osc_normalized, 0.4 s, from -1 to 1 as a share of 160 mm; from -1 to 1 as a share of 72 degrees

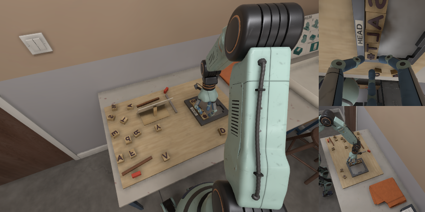R 360 -236 76, -27 -2 -96, -39 -91 13, 37, tips 0 -28 147, 23 14 147, -22 13 147. Base. Camera 40 180 711, 56 -25 -79, -40 -92 0

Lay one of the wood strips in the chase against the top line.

[0.496, 0.178, 0.142, 0.088, -0.039, 0.326, 0.56, 0.000, 0.009, -0.001, -0.005, -0.006, 0.002, 0.003, 0.001, 0.000, 0.000, 0.000, 0.000]
